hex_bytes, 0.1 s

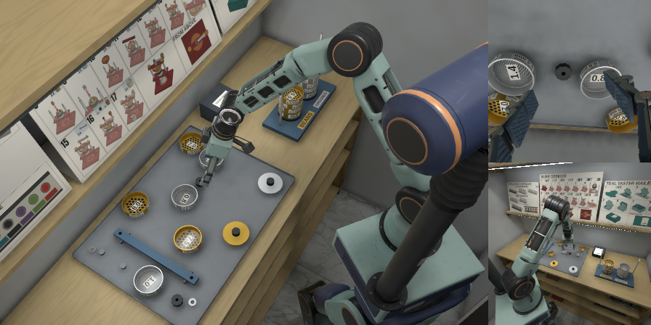R -111 1139 814, -30 95 3, -9 0 -100, 91. Base. Camera 1252, 0 81 59, 100 0 0

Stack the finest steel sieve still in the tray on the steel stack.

77687F88382581181956E800800800
